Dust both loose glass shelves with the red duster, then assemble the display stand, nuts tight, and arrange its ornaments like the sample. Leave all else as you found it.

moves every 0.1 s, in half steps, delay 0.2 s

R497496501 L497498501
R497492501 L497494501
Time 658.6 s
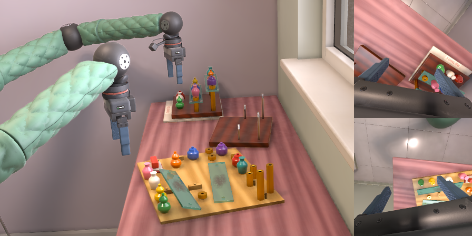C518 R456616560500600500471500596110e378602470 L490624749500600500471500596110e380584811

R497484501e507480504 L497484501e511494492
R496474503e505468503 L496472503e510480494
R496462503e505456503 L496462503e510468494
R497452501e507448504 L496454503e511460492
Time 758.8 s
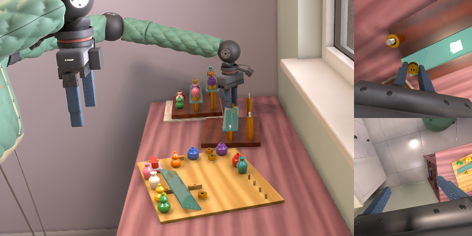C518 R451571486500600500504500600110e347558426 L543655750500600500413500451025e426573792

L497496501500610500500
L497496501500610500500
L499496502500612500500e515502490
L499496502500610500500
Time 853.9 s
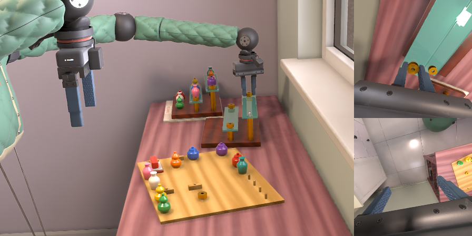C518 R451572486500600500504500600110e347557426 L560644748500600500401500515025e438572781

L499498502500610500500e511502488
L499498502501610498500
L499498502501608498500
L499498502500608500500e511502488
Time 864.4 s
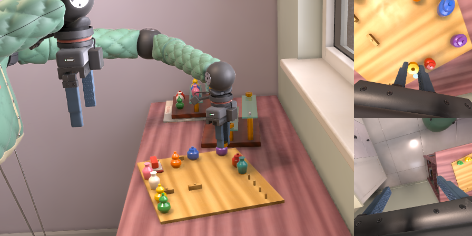C518 R451572486500600500504500600110e347558426 L529646638500600500550500587024e464584746

L544474597502468501500e479488536
L544472597500468500500e481488533
L544472597501468498500e482488529
L545474600501466498500e484490526
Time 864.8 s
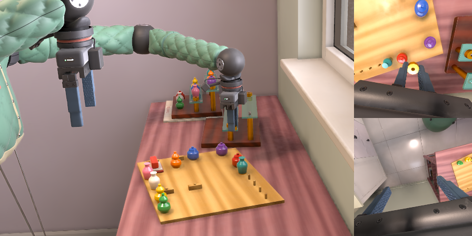C518 R451571486500600500504500600110e347557426 L537642656500600500530501595024e459581756

L544472597500468500500e487490520
L545472600500468500500e488488519
L543474599500468500500
L539478590500470500500
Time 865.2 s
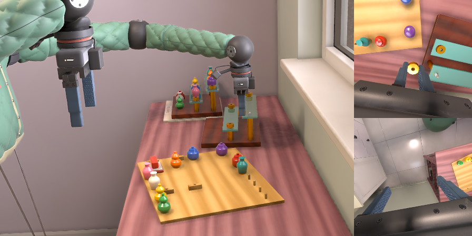C518 R451572486500600500504500600110e347557426 L547637677500600500506500600024e454578764

L527502561501480498500
L510524528501492498500
L502524510
hold
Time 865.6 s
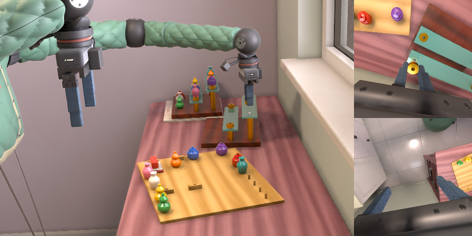C518 R451571486500600500504500600110e347558426 L553637690500600500491500600024e451578767

hold
hold
hold
L497506501
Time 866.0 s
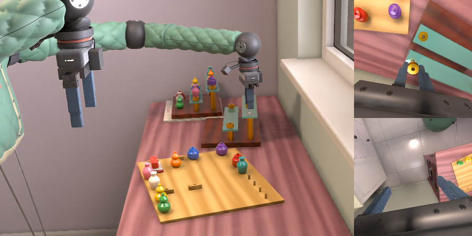C518 R451572486500600500504500600110e347558426 L553638691500600500491500600024e451579767

L498514499500498500500
L498516499
L499512502
L498512504
L496512503
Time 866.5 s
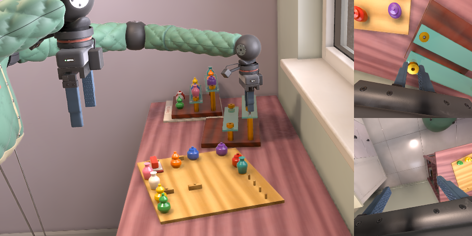C518 R451572486500600500504500600110e347558426 L553641690500600500490500600024e451580766

hold
hold
L497502501500546500490e512498486
L497502501500592500500
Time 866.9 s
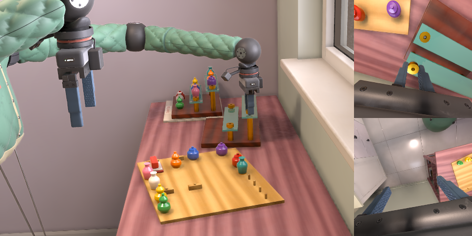C518 R451571486500600500504500600110e347558426 L553643691500600500490500600024e451581766

L497502501500614500500
L497502501500612500500e507500490
L497502501500614500500
L497502501500612500500e507498490
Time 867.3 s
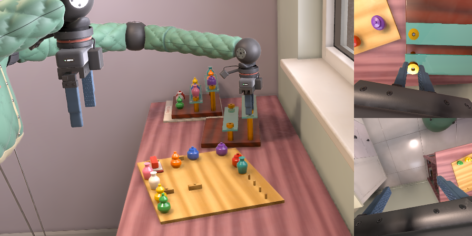C518 R451572486500600500504500600110e347557426 L553643690500600500551500586024e451580766

L497502501500612500500
L497502501500614500500
L497502501500612500500e508502489
L497502501500614500500
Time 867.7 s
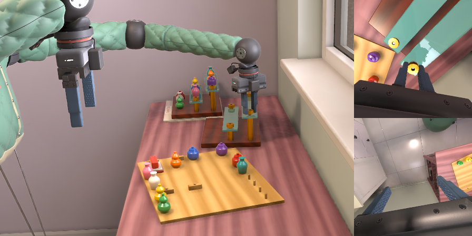C518 R451572486500600500504500600110e347557426 L553643690500600500598500521024e451579766

L497502501500612500500e507496490
L497502501500614500500
L497502501500612500500
L497502501500612500500e508504489
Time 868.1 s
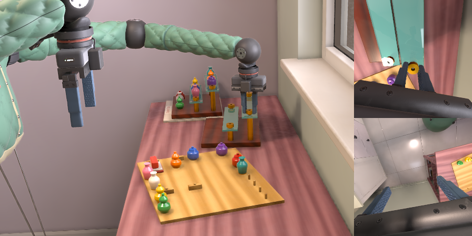C518 R451572486500600500504500600110e347557426 L553643690500600500581500442024e452578766

L497502501500612500500
L497502501500614500500e507496490
L497502501500614500500
L497502501500604500500
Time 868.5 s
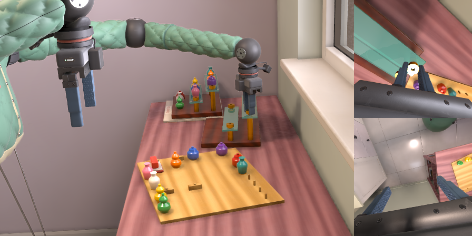C518 R451572486500600500504500600110e347557426 L553644691500600500513500401024e452577766

L497502501500566500500
L497502501500526500500
hold
hold
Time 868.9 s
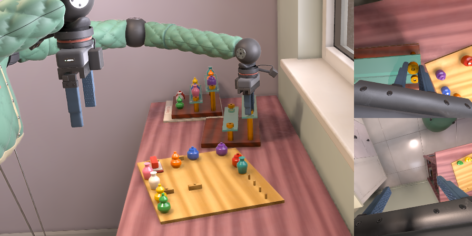C518 R451572486500600500504500600110e347557426 L553644691500600500454500411024e452577766

L497502501500500500512
hold
hold
hold
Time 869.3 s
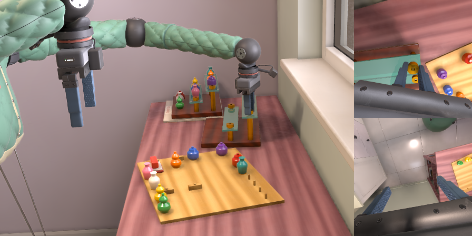C518 R451572486500600500504500600110e347557426 L553644691500600500454500411036e452577766

L498494504498494499500
L496494503498456499500e506500492
L497496501500414500500
L499498502500392500500
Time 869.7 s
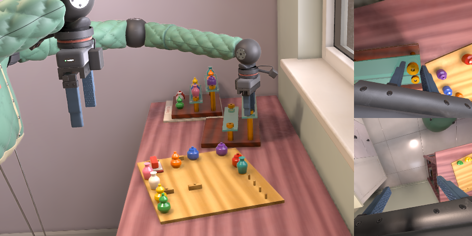C518 R451572486500600500504500600110e347558426 L553644691500600500465500406036e451577767

L499500502500388500500e509510487
L499498502500388500500
L497496501500390500500e508504489
L496498503500390500500
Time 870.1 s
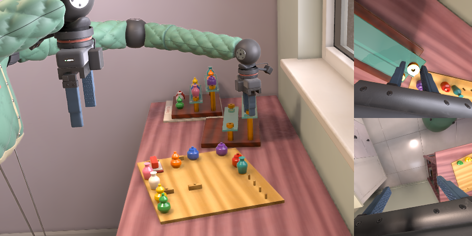C518 R451571486500600500504500600110e347557426 L553644690500600500544500410036e452578766

L498496504500388500500
L499498502500388500500e509510487
L497498501500390500500
L497496501500390500500e508504489
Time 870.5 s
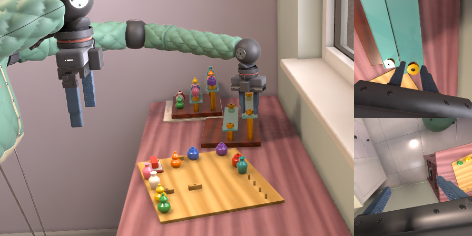C518 R451571486500600500504500600110e347557426 L553644691500600500596500472036e451579766

L497498501500392500500
L499496502500388500500
L497498501498390499500e507506490
L498498504498388499500
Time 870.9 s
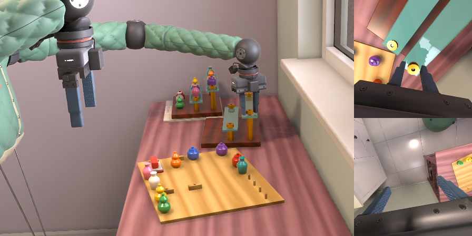C518 R451572486500600500504500600110e347557426 L553644690500600500587500550036e451580766

L498496504500390500500
L497498501500392500500e509510487
L497498501500390500500
L499496502500388500500e509508487
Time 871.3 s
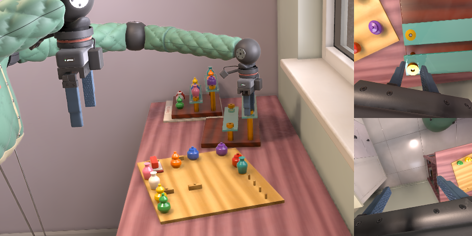C518 R451571486500600500504500600110e347557426 L553644690500600500513500599036e451580766

L499498502500388500500
L499496502498390499500e508508489
L496498503498388499500
L496496503500388500500
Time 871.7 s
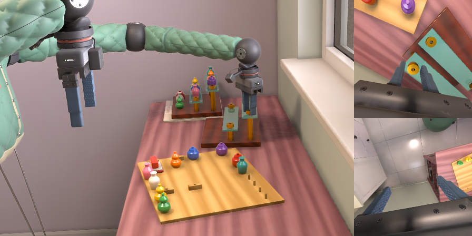C518 R451572486500600500504500600110e347557426 L553644690500600500445500583036e451581766

L496498503500388500500e508508489
L499498502500388500500
L499496502500390500500
L497498501500390500500e506512489
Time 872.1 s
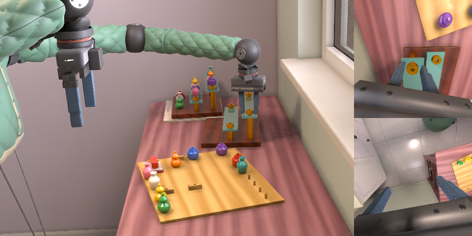C518 R451572486500600500504500600110e347557426 L553644691500600500400500505036e451582766

L499496502498398499500
L499498502500434500500
L496498503500474500500
L497498501
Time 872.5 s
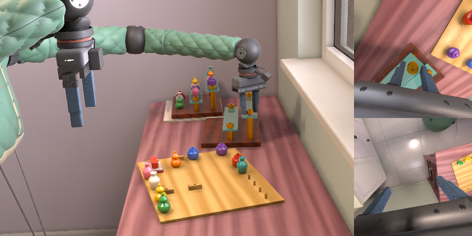C518 R451572486500600500504500600110e347557426 L553644691500600500414500450036e451584766

hold
L499498502500500500471
hold
hold
hold
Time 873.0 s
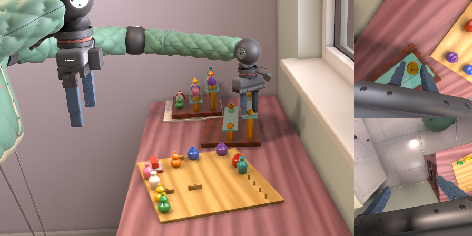C518 R451572486500600500504500600110e347557426 L553644691500600500415500448026e451584766

L497496501500508500500
L497496501500546500500e507496490
L497496501500588500500
L497496501500606500500e507496490
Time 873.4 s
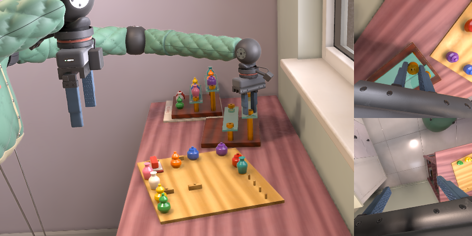C518 R451572486500600500504500600110e347557426 L553644691500600500412500453025e451584766

L497496501500608500500
L497496501500610500500e507496490
L497496501498612499500
L497496501500610500500e507496490
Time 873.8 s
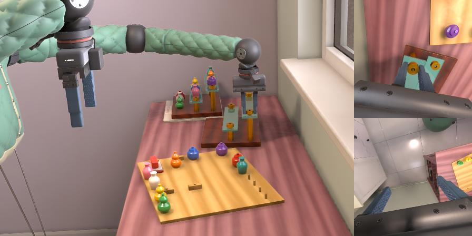C518 R451572486500600500504500600110e347557426 L553644691500600500404500529025e451582766

L496498503500610500500
L497498501500608500500
L497498501500612500500e507498490
L497498501500610500500
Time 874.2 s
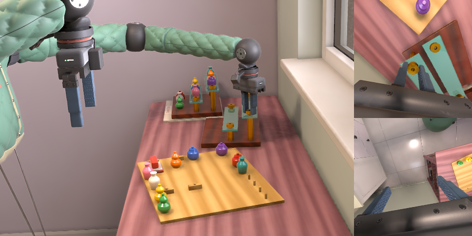C518 R451572486500600500504500600110e347557426 L553644691500600500456500590025e451581766

L496498503500610500500
L496498503500610500500e511498488
L496498503500612500500
L497498501500612500500
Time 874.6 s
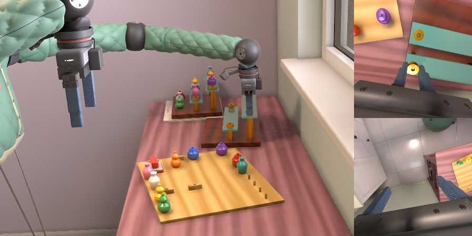C518 R451572486500600500504500600110e347557426 L553644691500600500544500590025e451580766

L497498501500612500500e512500486
L497498501500612500500
L496498503500612500500e511496488
L496498503500612500500
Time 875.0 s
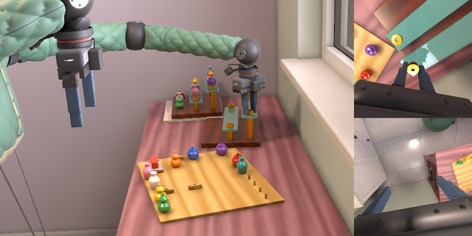C518 R451572486500600500504500600110e347557426 L553644691500600500596500529025e451579766

L496498503500610500500
L496498503500608500500e512500486
L496498503500610500500
L497498501501610498500
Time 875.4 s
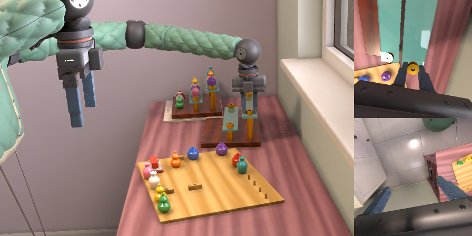C518 R451572486500600500504500600110e347557426 L553644691500600500591500458025e451578767

L497498501501610498500e512500486
L497498501500612500500
L496498503500610500500
L496498503500612500500e507502490
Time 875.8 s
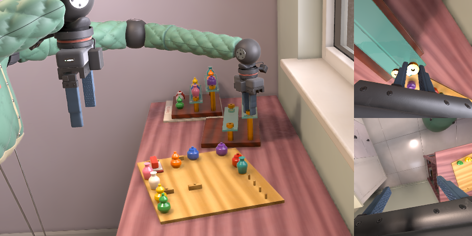C518 R451571486500600500504500600110e347557426 L553644691500600500532500405025e452577766

L496498503500606500500
L497498501500564500500
L497498501500522500500
hold
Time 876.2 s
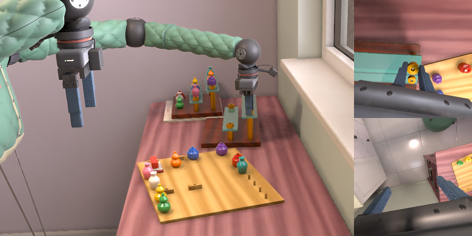C518 R451572486500600500504500600110e347557426 L553644691500600500458500409025e451577767

hold
L497498501500500500511
hold
hold
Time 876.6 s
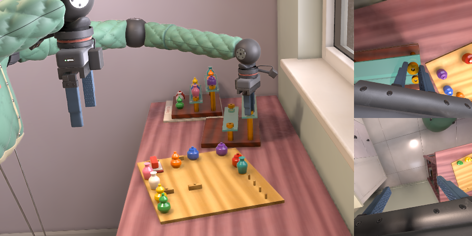C518 R451572486500600500504500600110e347557426 L553644691500600500454500411025e451577766

hold
L498496504500492500500
L498496504500454500500e507498490
L498496504500412500500
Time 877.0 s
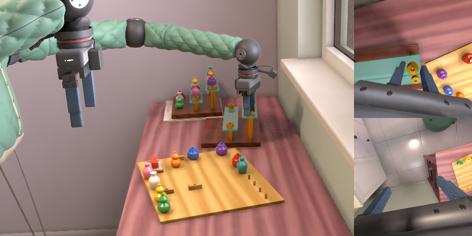C518 R451572486500600500504500600110e347557426 L553644690500600500455500411036e452577766

L497496501500392500500
L497498501500392500500e509510487
L499498502500392500500
L499498502500390500500e508504489
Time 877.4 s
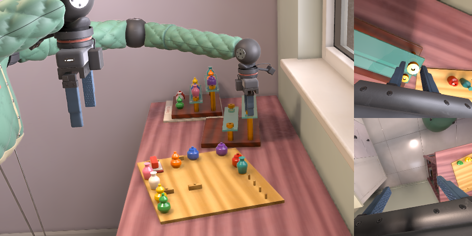C518 R451571486500600500504500600110e347557426 L553644690500600500525500403036e451577766

L497500501500388500500
L497496501500388500500
L498496504500390500500e508506489
L498498504500388500500
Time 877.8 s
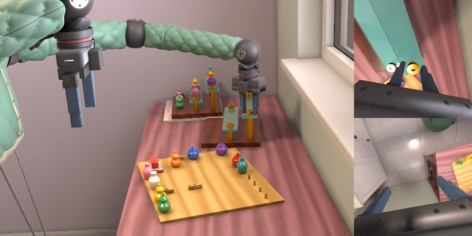C518 R451572486500600500504500600110e347558426 L553644690500600500588500452036e451578766

L497498501500390500500
L497500501500392500500e509512487
L499498502500388500500
L499496502498390499500e507504490
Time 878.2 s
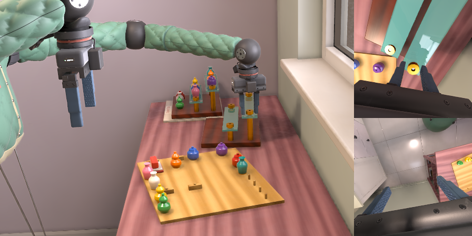C518 R451572486500600500504500600110e347557426 L553644690500600500595500532036e451579766

L497498501498390499500
L498496504500390500500
L497496501500390500500e509510487
L497498501500388500500
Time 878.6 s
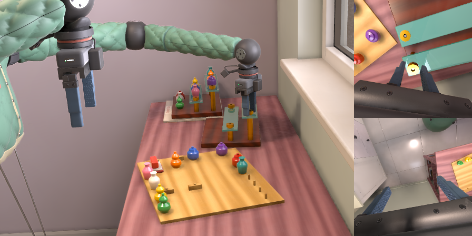C518 R451572486500600500504500600110e347557426 L553644691500600500542500591036e451580766

L497498501500388500500e508506489
L498498504500388500500
L498496504500390500500
L498498504498388499500e508510489
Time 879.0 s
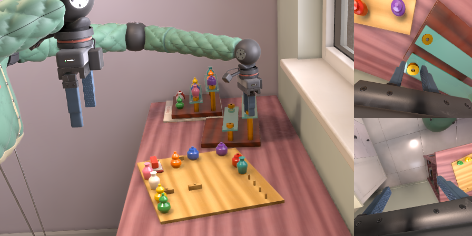C518 R451572486500600500504500600110e347558426 L553644690500600500462500592036e451581766

L497498501498388499500
L497496501500390500500
L497500501500392500500e509510487
L499498502500390500500
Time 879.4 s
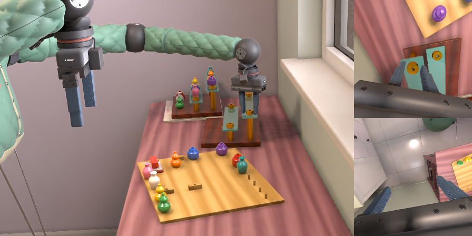C518 R451572486500600500504500600110e347557426 L553644691500600500406500535036e451583766

L499496502500390500500
L499496502500396500500e506510489
L496498503500434500500
L496498503500476500500
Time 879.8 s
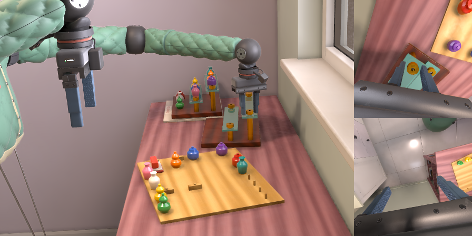C518 R451572486500600500504500600110e347557426 L553644691500600500413500451036e451584766

L497498501500496500500
L499498502
L499498502498500499471
hold
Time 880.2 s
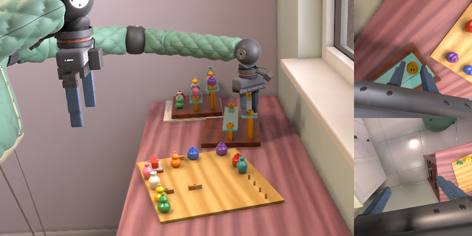C518 R451572486500600500504500600110e347557426 L553644690500600500415500447036e451584766

hold
hold
L497496501500508500500
L497496501500546500500
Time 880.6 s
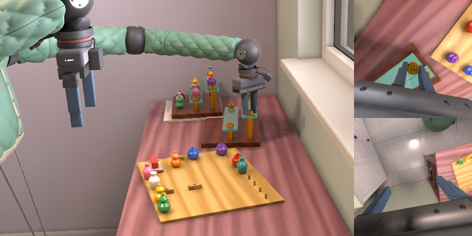C518 R451572486500600500504500600110e347557426 L553644691500600500415500447025e451584766

L497496501500588500500e511494488
L496496503500606500500
L496498503501610498500
L496498503501608498500e511498488
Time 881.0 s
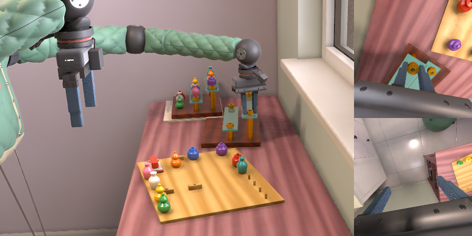C518 R451572486500600500504500600110e347558426 L553644691500600500400500499025e451583766

L497498501500610500500
L497498501500612500500
L497498501500612500500e511496488
L496498503500610500500
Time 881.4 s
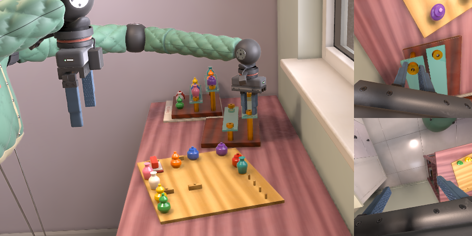C518 R451572486500600500504500600110e347557426 L553644691500600500430500572025e451582766

L496498503500608500500
L496498503500610500500e511498488
L497498501500612500500
L497498501500614500500
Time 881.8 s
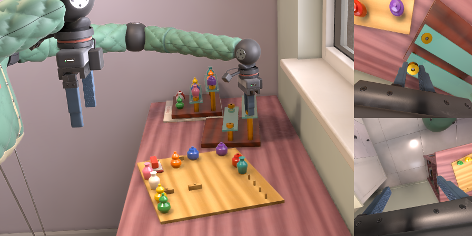C518 R451572486500600500504500600110e347557426 L553644691500600500503500600025e451580766

L497498501500610500500e512498486
L496498503500612500500
L496498503500610500500
L496498503500610500500e507500490
